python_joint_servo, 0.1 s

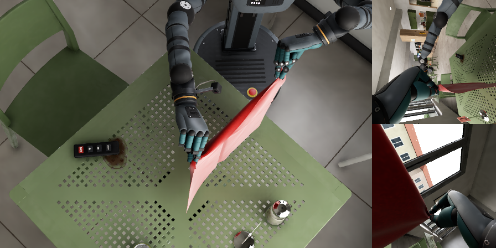R joints 123 28 -114 32 121 -22 -33, 729 -284 1159, 81 -16 -57, 58 38 72, 0, tips 11 42 124, 20 51 126, 6 45 63, -10 43 56, -22 42 51. L joints 118 19 -60 62 110 -72 -63, 503 -34 1169, 69 -31 -66, 28 95 -15, 0, tips 15 -43 125, 16 -55 127, 6 -45 63, -10 -43 56, -22 -41 51. Torso joints 537. Camera 1123 -352 2541, -33 4 -94, 4 100 2
right.servo_j([2.150, 0.486, -1.982, 0.560, 2.115, -0.389, -0.572])
right.gripper.move(0.000)
right.move_thumb(0.011, 0.042, 0.124)
right.move_index(0.020, 0.051, 0.126)
right.move_middle(0.006, 0.045, 0.063)
right.move_ring(-0.010, 0.043, 0.056)
right.move_little(-0.022, 0.042, 0.051)
left.servo_j([2.062, 0.335, -1.050, 1.089, 1.920, -1.250, -1.092])
left.gripper.move(0.000)
left.move_thumb(0.015, -0.043, 0.125)
left.move_index(0.016, -0.055, 0.127)
left.move_middle(0.006, -0.045, 0.063)
left.move_ring(-0.010, -0.043, 0.056)
left.move_little(-0.022, -0.041, 0.051)
torso.move(0.537)

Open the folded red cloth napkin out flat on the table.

right.move_thumb(0.016, 0.056, 0.118)
right.move_index(0.019, 0.035, 0.119)
right.move_little(-0.021, 0.041, 0.051)
left.move_thumb(0.017, -0.062, 0.119)
left.move_index(0.019, -0.036, 0.120)
left.move_little(-0.021, -0.041, 0.051)
